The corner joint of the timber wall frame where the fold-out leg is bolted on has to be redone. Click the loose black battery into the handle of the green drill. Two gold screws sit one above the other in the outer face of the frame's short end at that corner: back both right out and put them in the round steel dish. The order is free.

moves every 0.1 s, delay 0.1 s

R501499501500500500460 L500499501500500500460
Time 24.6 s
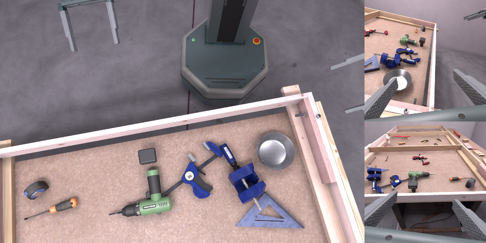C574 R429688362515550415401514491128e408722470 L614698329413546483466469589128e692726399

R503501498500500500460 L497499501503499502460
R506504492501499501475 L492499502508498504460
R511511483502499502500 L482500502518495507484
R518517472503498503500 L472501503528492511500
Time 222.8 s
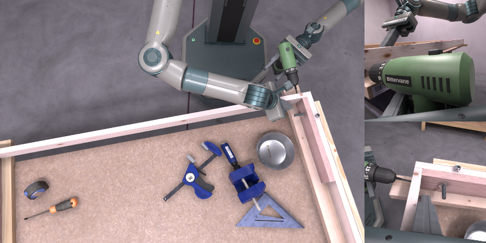C574 R597751334566574512518499402000e474703360 L585759372428505430430491571052e695743476

Le520486469
L503499493
L503499494
hold
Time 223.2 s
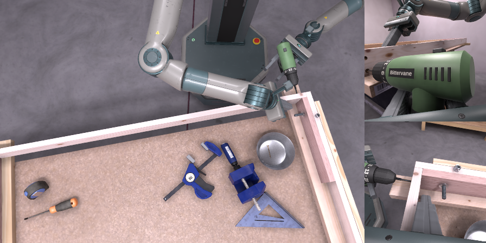C574 R597751334566574512518500402000e474703360 L586760372430507429429492569051e699740471

L498496494
L498496495
L498497496
L498497497
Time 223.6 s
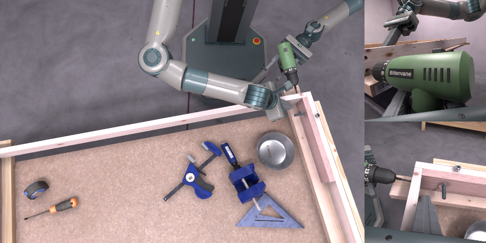C574 R597751334566574512518500402000e474703360 L586760373430506429429492570050e700739471

hold
L498497498
L499498499
R497498510 L499498499
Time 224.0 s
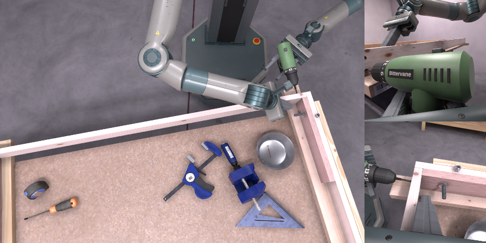C574 R597751335566574512518500402000e474703360 L586759373429506430429491570050e699740472

L499498500501503500490
L499498500
L500499501
L500499501
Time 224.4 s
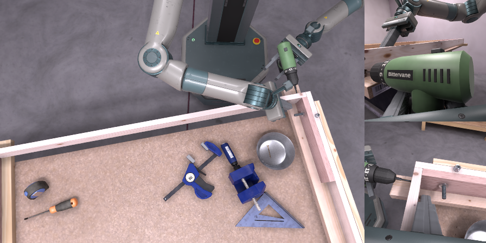C574 R597751335566574512518500402000e474703360 L585759373428505430430491571050e698741473

L500499502
hold
L501500503
L502500503
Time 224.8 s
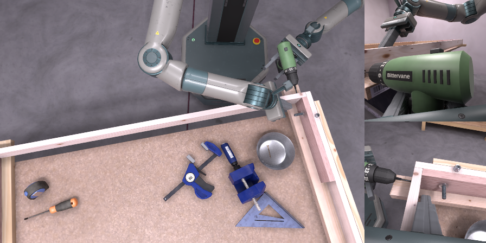C574 R597751335566574512518500402000e474703360 L584759373428505431431491572050e698741473

L502500504
L502500504
L502500505
R498498508 L502501505501500499500
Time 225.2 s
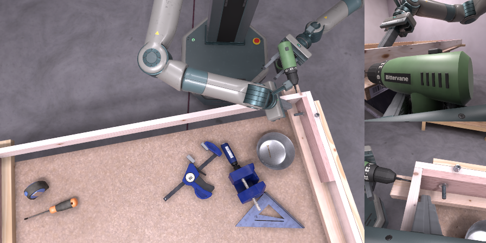C574 R597751335566574512518500402000e473703360 L584759374427505432432491572049e698741474

L502501505
L502501505
L502501506
hold
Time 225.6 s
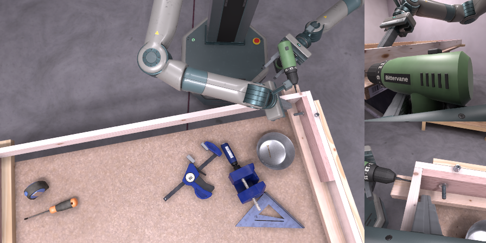C574 R597751335566574512518500402000e473703360 L584759374427505432432490573048e697741475

L502500506
hold
L501500506500501498490
hold
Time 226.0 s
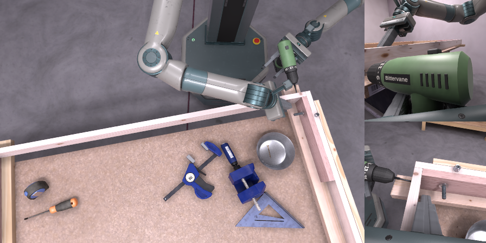C574 R597751335566574512518500402000e473703360 L584759375427505432432490572048e697741475

L501500505
L502500505
L502500506
hold
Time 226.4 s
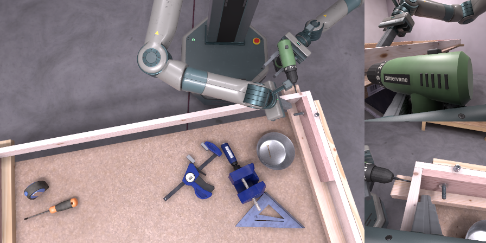C574 R597751335566574512518500402000e473703360 L584759376427505432432490573048e697741476

L502499505501500498500
hold
L502499504
hold
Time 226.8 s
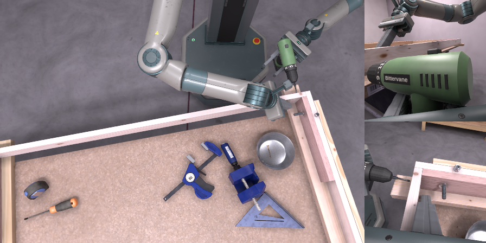C574 R597751335566574512518500402000e473703360 L584759377427506432432490573048e699739474

hold
hold
hold
L502500502501500498500
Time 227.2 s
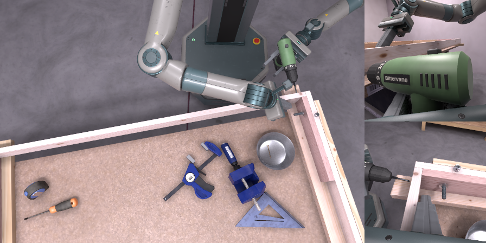C574 R597751335566574512518500402000e473703360 L584759377427506432432490573048e699739474

hold
R499498506 L502501502500500499510
L502501501499500500509
L503501498
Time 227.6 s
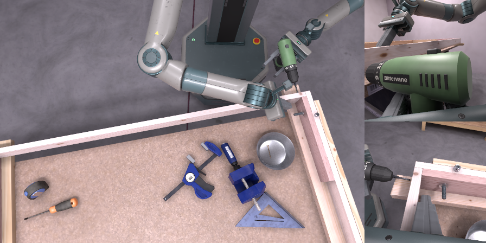C574 R597751335566574512518500402000e473703360 L584759376427506432432490573059e700739473

R499498505 L505500495500500499500
L507501494
L506501496
hold
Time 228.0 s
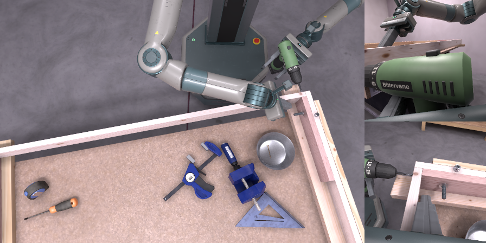C574 R597751335566574512518500402000e473703360 L585759374427505432432490573057e697741476

L503501502
hold
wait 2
L502501505
L501500507
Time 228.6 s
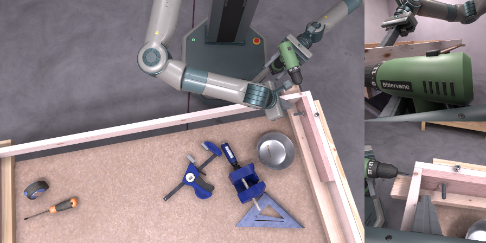C574 R597751335566574512518500402000e473703360 L585759374427505432432490572057e697741476

L499499511500502499500e508493497
R499498504 L497499513500503499500e509491494
L496500512500505499500e517486480
L497501510499506499500e523481467
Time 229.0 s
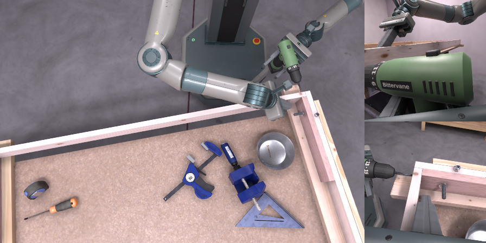C574 R597751335566574512518500402000e473703360 L584759376426505433433490574057e698740475

L497502508499507499500e522481464
L497501507499506499500e517485470
L497499505500505498500
L498499503500503498500
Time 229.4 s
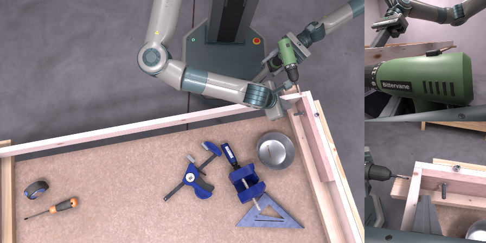C574 R597751335566574512518500402000e473703360 L583759379421503438438491578057e705734463

hold
hold
hold
hold
